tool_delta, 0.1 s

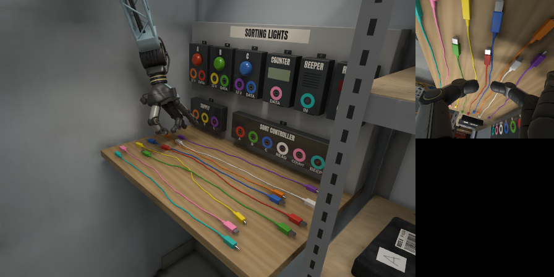R -126 377 902, 23 92 -32, 55 15 82, 22, tips 0 -24 158, 30 125 157, 0 21 160, -30 125 157. Camera 447, 1 40 92, 100 -3 0

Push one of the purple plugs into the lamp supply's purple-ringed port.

R498504497491498483499t500500500i500499501m500500500r500501500
